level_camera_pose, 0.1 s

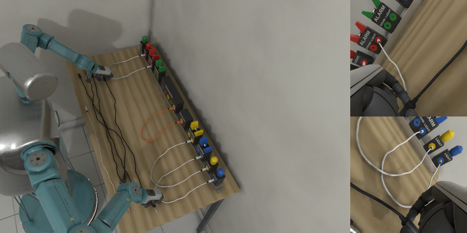R 47 1271 445, 9 98 -20, 91 0 42, 2, tips 18 34 106, 19 58 108, 7 44 66. L -275 1276 1187, -9 98 19, -91 0 -41, 2, tips 18 -34 106, 19 -58 107, 7 -44 65. Base. Camera 1295, 9 80 60, 99 -11 0
R512818361509598480591500542002t500500500i500500500m500500500 L431819547491598519409500459002t500500500i500500500m500500500 B500500500

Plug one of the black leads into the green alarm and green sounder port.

R508810371509597478584504554000t500503499i501496498m500500498 L433813544494598520404500473000t500497498i501504499m500500499
